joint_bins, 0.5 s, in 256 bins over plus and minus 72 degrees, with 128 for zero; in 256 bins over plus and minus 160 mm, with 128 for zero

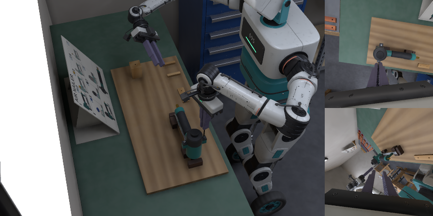R joints 87 48 -89 75 -20 72 52, 510 -99 252, -15 94 -31, -70 -32 -63, 26. L joints 116 53 -97 103 108 -100 -113, 436 264 243, 0 1 -100, 29 -96 0, 3. Torso joints 391. Base. Camera 817 1167 1487, -16 -63 -76, -96 27 -3

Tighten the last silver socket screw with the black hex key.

128 128 128 128 128 128 128 52 127 128 131 128 128 126 93 7 128 128 128 128
